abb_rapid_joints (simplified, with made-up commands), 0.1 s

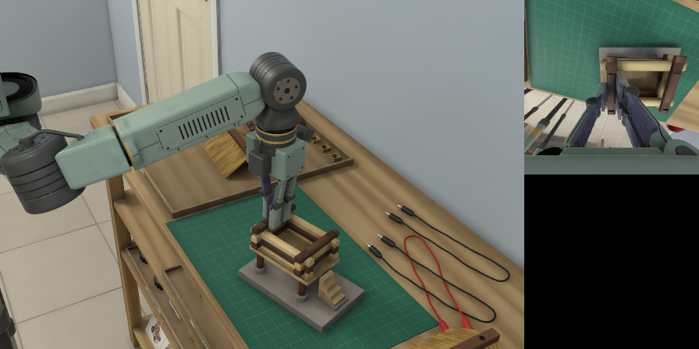R joints 94 108 -77 84 -73 104 -24, 579 -407 129, 1 0 -100, 32 -95 0, 13. Torso joints 590. Base. Camera 159 -1139 779, 39 73 -56, 88 -47 1
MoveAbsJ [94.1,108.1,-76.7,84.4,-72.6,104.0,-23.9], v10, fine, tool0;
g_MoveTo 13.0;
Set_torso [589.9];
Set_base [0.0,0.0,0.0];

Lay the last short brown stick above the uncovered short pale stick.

MoveAbsJ [94.3,107.7,-77.0,85.0,-72.9,103.6,-23.7], v40, fine, tool0;
g_MoveTo 0.2;
Set_base [-0.1,0.0,0.0];
